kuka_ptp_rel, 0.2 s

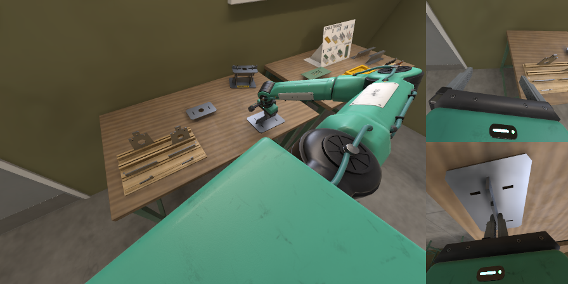R joints 94 94 -121 100 -118 72 -63, 374 -705 33, -7 -37 -93, 98 -20 0, 5. L joints 21 50 6 129 -120 86 7, 556 355 299, 72 -28 -63, -40 -92 -5, 110. Torso joints 714. Base. Head -41 54. Camera 109 -49 627, 45 -38 -81, -65 -76 0

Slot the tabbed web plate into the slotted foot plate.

R: PTP_REL {A1 -0.04, A2 -0.10, A3 -0.03, A4 -0.12, A5 0.21, A6 -0.13, A7 -0.08}
R: GRIP(21.6)
